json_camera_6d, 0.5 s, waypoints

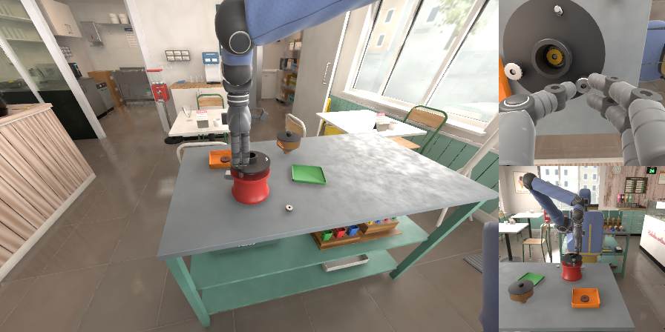R -31 -27 565, 0 82 57, 9 57 -82, 14, tips 0 -19 176, 15 17 178, -15 17 178. Camera 1336, 0 -82 -57
{"arm": {"position": [-0.031, -0.027, 0.565], "rotation": [0.996, -0.052, 0.073, 0.090, 0.566, -0.819], "gripper": 0.014, "thumb": [0.000, -0.019, 0.176], "index": [0.015, 0.017, 0.178], "middle": [-0.015, 0.017, 0.178]}}

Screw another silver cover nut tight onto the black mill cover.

{"arm": {"position": [-0.033, -0.027, 0.564], "rotation": [0.494, -0.495, 0.715, 0.870, 0.281, -0.406], "gripper": 0.014, "thumb": [0.000, -0.019, 0.176], "index": [0.015, 0.017, 0.178], "middle": [-0.015, 0.017, 0.178]}}
